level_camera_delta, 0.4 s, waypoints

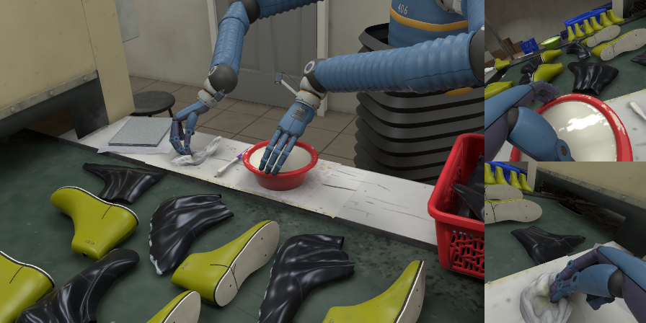R -207 673 1283, -8 90 -43, -100 -8 3, 0, tips 15 35 143, 23 43 142, 6 47 143, -9 36 57. L 37 624 1138, -39 92 9, 33 4 94, 116, tips 15 50 122, 23 -135 125, 7 -136 125, -11 -136 120. Camera 1452, -3 49 87, 100 7 0

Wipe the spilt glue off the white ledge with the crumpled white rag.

R542502541500500500500t501514498i498495498m499491496r500499500 L500506500500500500500t497498502i500500500m499501500r499504503
